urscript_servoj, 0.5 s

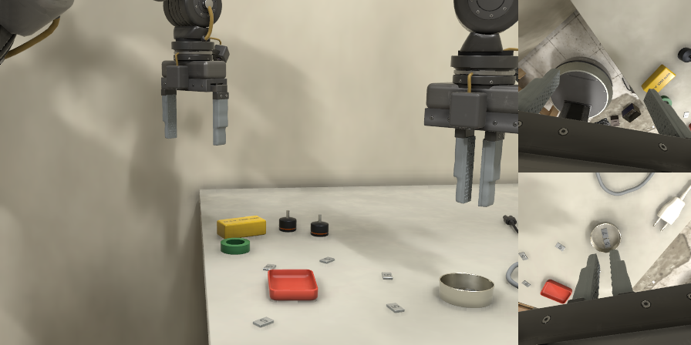R joints -41 132 12 84 -56 34 114, 496 -586 922, 0 0 -100, 0 -100 0, 15. L joints 125 -20 -126 73 -50 44 -172, 519 -92 943, 0 0 -100, 0 -100 0, 110. Torso joints 623. Camera -164 -861 1071, 73 66 -18, 67 -74 1
servoj([-0.7134, 2.3032, 0.2179, 1.4586, -0.9859, 0.5959, 1.9962]) # right
rq_move(220) # right
servoj([2.1780, -0.3404, -2.2044, 1.2826, -0.8733, 0.7722, -2.9953]) # left
rq_move(0) # left
set_torso([0.623])

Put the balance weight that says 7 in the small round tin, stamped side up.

halt
